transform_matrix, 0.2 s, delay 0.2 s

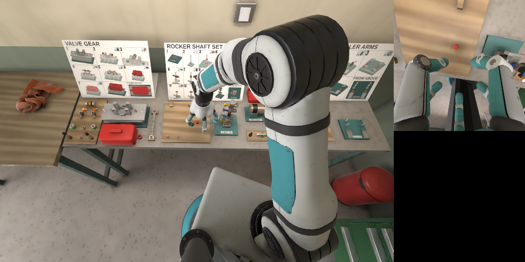R 403 344 951, 0 1 -100, -40 -92 0, 80, tips 0 -47 147, 46 -14 147, 28 39 147, -28 39 147, -45 -15 147. Base. Camera -1 211 1705, 41 16 -90, 36 -93 0
matrix: 0.916 -0.402 -0.005 0.403 -0.402 -0.916 0.007 0.344 -0.007 -0.004 -1.000 0.951; gripper: 0.080; thumb: 0.000 -0.047 0.147; index: 0.046 -0.014 0.147; middle: 0.028 0.039 0.147; ring: -0.028 0.039 0.147; little: -0.045 -0.015 0.147
base: 0.000 0.000 0.000

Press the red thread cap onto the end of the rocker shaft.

matrix: 0.916 -0.402 -0.005 0.431 -0.402 -0.916 0.006 0.371 -0.007 -0.003 -1.000 0.906; gripper: 0.053; thumb: 0.000 -0.033 0.147; index: 0.032 -0.011 0.147; middle: 0.020 0.027 0.147; ring: -0.020 0.027 0.147; little: -0.032 -0.011 0.147
